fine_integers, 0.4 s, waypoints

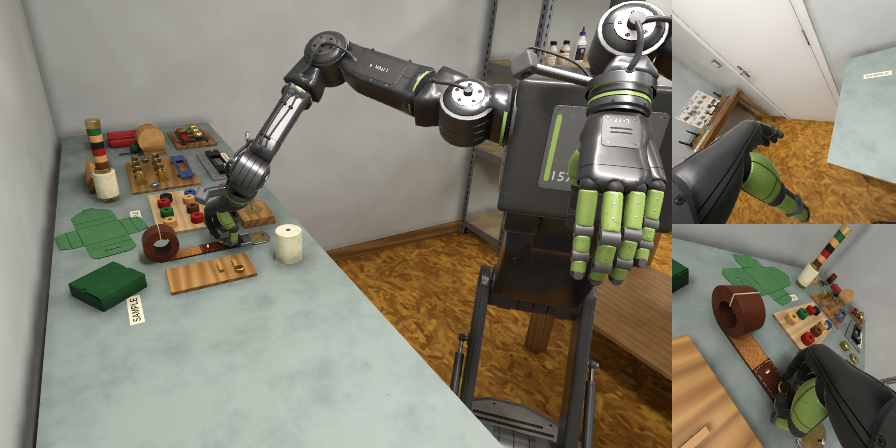R 119 -714 869, -1 0 -100, -42 -91 0, 12, tips 18 28 106, 17 66 108, 6 44 73, -9 40 65, -22 39 59. L 421 -65 1149, 0 0 -100, -100 0 0, 96, tips 15 12 123, 21 -106 124, 4 -106 125, -13 -107 122, -28 -104 102. Base. Camera 941 -174 1400, -85 -28 -45, -32 95 1
11876,-71397,86901,-30667,6729,131,1153,1791,2816,10627,1745,6577,10760,586,4359,7346,-945,3996,6497,-2153,3903,5937,42113,-6509,114873,22220,-22197,-50,9600,1503,1197,12309,2111,-10564,12424,397,-10618,12530,-1256,-10691,12154,-2814,-10436,10223,0,0,0

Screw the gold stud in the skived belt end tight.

11891,-71426,87041,-31089,-4298,76,1116,1781,2806,10635,1738,6569,10755,573,4370,7371,-946,4008,6490,-2147,3917,5958,42049,-6506,114946,22222,-22197,-16,9600,1501,1197,12309,2112,-10564,12424,397,-10617,12530,-1257,-10691,12154,-2815,-10436,10223,6,11,4
